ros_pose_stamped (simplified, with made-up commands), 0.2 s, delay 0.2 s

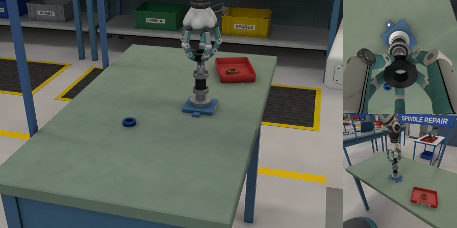R 574 -126 194, 0 0 -100, -14 99 0, 43, tips 0 -28 146, 28 -9 146, 18 24 147, -18 24 146, -26 -9 146. Base. Camera 91 1225 724, 35 -81 -46, -92 -39 -2
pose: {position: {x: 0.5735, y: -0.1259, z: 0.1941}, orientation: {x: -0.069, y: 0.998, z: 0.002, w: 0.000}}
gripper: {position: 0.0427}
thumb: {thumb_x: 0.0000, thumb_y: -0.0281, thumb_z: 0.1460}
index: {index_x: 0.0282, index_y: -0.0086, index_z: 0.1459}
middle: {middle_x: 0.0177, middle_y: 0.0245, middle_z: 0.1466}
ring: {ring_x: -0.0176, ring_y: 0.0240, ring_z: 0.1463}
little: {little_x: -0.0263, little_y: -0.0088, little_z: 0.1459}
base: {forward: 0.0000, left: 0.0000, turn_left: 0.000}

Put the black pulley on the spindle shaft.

pose: {position: {x: 0.5714, y: -0.1347, z: 0.1909}, orientation: {x: -0.069, y: 0.998, z: 0.000, w: 0.000}}
gripper: {position: 0.0278}
thumb: {thumb_x: 0.0000, thumb_y: -0.0139, thumb_z: 0.1395}
index: {index_x: 0.0072, index_y: -0.0025, index_z: 0.1356}
middle: {middle_x: 0.0038, middle_y: 0.0053, middle_z: 0.1350}
ring: {ring_x: -0.0047, ring_y: 0.0062, ring_z: 0.1354}
little: {little_x: -0.0053, little_y: -0.0009, little_z: 0.1350}
base: {forward: 0.0001, left: -0.0001, turn_left: 0.000}
